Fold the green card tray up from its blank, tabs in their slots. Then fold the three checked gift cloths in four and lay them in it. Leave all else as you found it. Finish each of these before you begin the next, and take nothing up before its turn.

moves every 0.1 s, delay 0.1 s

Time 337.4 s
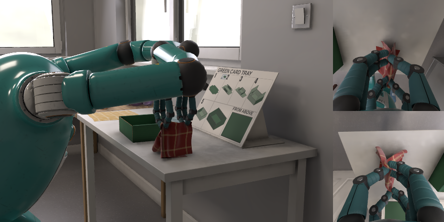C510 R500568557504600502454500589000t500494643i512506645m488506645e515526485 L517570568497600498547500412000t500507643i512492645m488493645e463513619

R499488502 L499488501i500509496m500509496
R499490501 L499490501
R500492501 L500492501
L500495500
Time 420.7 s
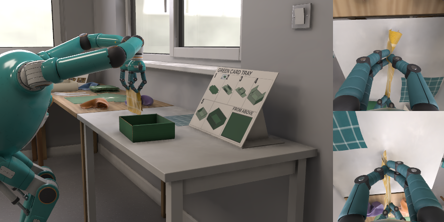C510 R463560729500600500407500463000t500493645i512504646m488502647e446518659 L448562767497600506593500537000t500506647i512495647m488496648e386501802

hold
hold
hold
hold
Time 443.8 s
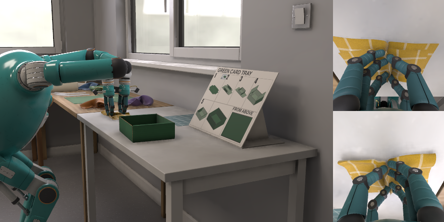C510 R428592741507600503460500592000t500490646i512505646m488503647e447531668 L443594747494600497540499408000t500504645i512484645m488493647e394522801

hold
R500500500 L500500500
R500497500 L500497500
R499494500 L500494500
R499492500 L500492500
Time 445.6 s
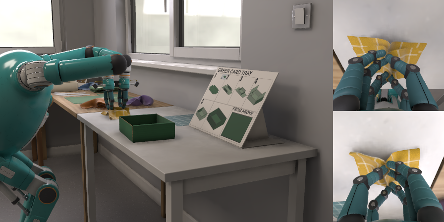C510 R428583741507600503460500592000t500490645i512504645m488503647e446527668 L443586747494600497540499408000t500502645i512486644m488493648e393518801

R500488500 L499488500
R499487499 L500487499
R499486499 L500486499i500502500m500515494
R500485500500501500500 L499485499500501500500
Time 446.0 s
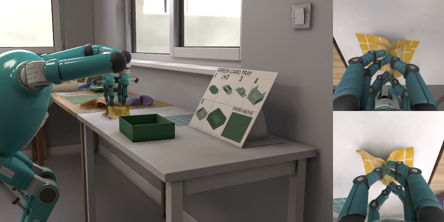C510 R428578741507600503461500592000t500490645i512504645m488503647e446525668 L443580747494600497539499408000t500501645i512486644m488492648e392516801

R500485500 L500484499
R500484500 L500483499t500489494
R500483499500501500500e498488499 L500483499500501501500m500516493e499497499
R499482499e498487499 L500483499i500502499e499491496
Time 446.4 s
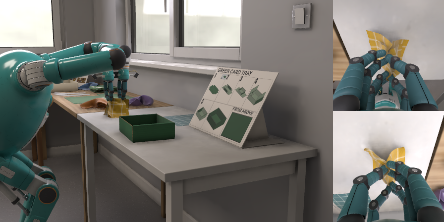C510 R428571741506600503461500592000t500490645i512504645m488503647e446521668 L442573747494600497538499408000t500501645i512487645m488492648e392513801

R500482499e498489499 L499483498e498486495
R500482499500501500500 L500481497
R500482499 L500482498500501500500
R500482498 L500482498
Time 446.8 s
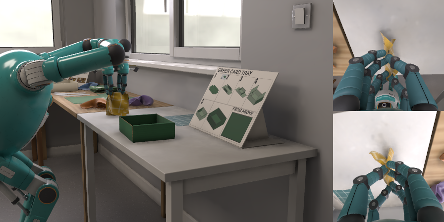C510 R428564740507600503463500593000t500490645i512504645m488503647e445516668 L442566746493600497538500407000t500501645i512487644m488492648e391508799

R501482498 L500482497500501500500
R501483498500501500500 L500482497
R500483498 L500483497
R500483497 L500484497500501500500
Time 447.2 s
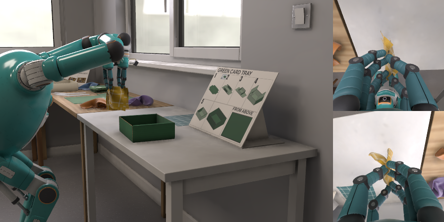C510 R428556739507600503464499593000t500490645i512504645m488503647e444513667 L442558745494600497536499407000t500501645i512487644m488492648e391505797

R500484497 L500484497
R501485498500501500500 L500485497
R501486498 L500486497
R501487498 L501487497500501500500
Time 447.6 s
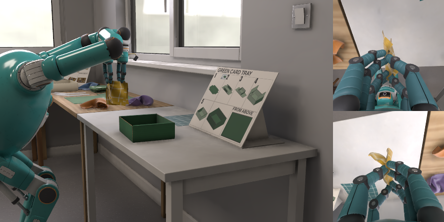C510 R428549738507600503465500594000t500490645i512504645m488503647e443509667 L443551744494600497536499407000t500501645i512487644m488492648e390502795

R500488498 L501488497
R500490498 L501490498
R501492498500501500500 L500492498
R501495499e498494498 L500495499
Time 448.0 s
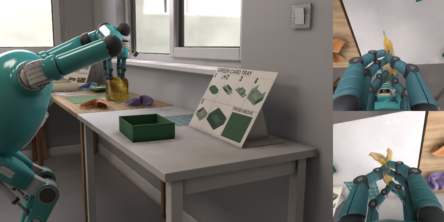C510 R428544737507600503465500594000t500490645i512504645m488503647e442507666 L443546743494600497535499406000t500501645i512487644m488492648e391500793

hold
hold
hold
hold
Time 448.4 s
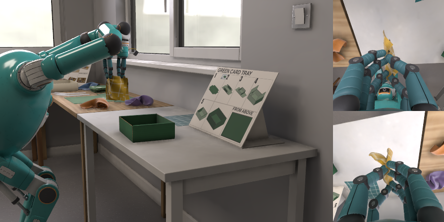C510 R428543737507600503465500594000t500490645i512504645m488503647e442506666 L443545742494600497535499406000t500501645i512487644m488492648e391500792

hold
hold
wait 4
B500498500
B500496500
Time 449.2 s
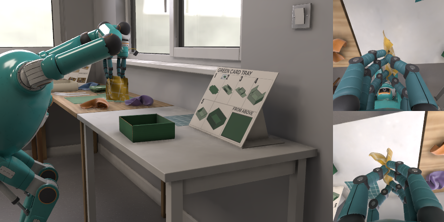C510 R428543737507600503465500594000t500490645i512504645m488503647e442506666 L443545742494600497535499406000t500501645i512487644m488492648e391500792

R500500499 B500493500
B500490500
B500486500
B500484500
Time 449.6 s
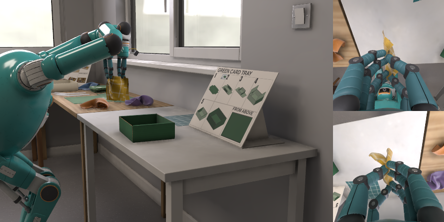C510 R429543735507600503465500594000t500490645i512504645m488503647e443506663 L444545740494600497535499406000t500501645i512487644m488492648e392500790

B499481500
B499479500
B500477500
B500474499
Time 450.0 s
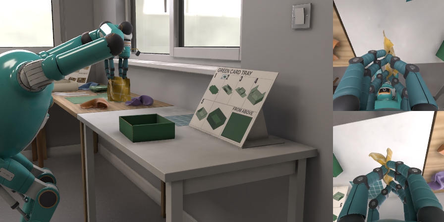C510 R432543727507600503465500594000t500490645i512504645m488503647e445506656 L447545732494600497535499406000t500501645i512487644m488492648e394500782

B500472499
B499470500
B499468500
B500466500
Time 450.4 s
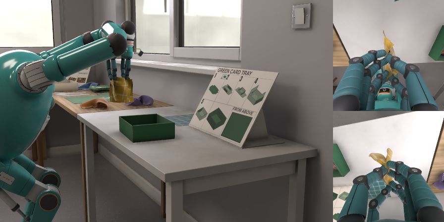C510 R436543716507600503465500594000t500490645i512504645m488503647e450506644 L451545721494600497535499406000t500501645i512487644m488492648e399500771

B500465500
B499464500
B499462500
B499461499
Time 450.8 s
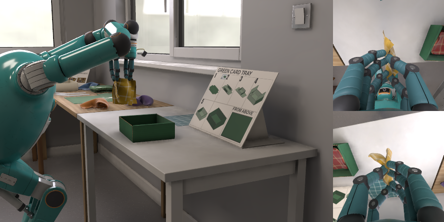C510 R442543702507600503465500594000t500490645i512504645m488503647e455506630 L456545707493600497535499406000t500501645i512487644m488492648e404500757

B500461499
B500461500
B500460500
B499460500
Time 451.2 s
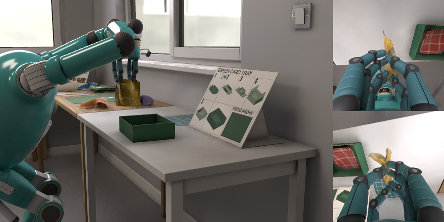C510 R448543685507600503466500594000t500490645i512504645m488503647e461506614 L462545691494600497535499406000t500501645i512487644m488492648e410500741

B499460500
B499461500
B499461499
B500462499
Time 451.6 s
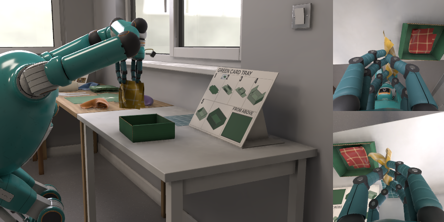C510 R454543669507600503466500594000t500490645i512504645m488503647e467506598 L468545675494600497535499406000t500501645i512487644m488492648e416500725

B500463500
B499464500
B499466500
B500468500
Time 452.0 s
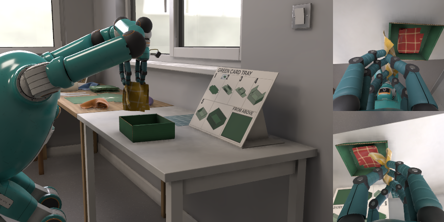C510 R460543654507600503466500594000t500490645i512504645m488503647e472506583 L474545659493600497534499406000t500501645i512487644m488492648e422500710

B500470500
B499471499
B499473499
B500475500
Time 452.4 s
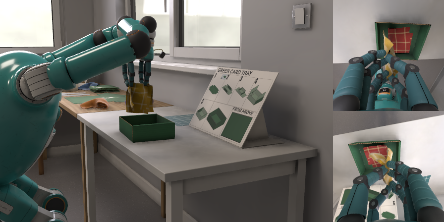C510 R464543641507600503466500594000t500490645i512504645m488503647e477506570 L479545647493600497534499406000t500501645i512487644m488492648e427500697

B500478500
B500480500
B500483500
B500486500
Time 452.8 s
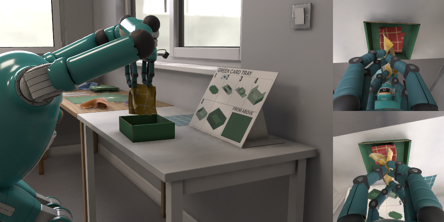C510 R468543632507600503466499594000t500490645i512504645m488503647e481506561 L483545637493600497534499406000t500501645i512487644m488492648e430500688

B500489500
B500492500
B500494500
hold
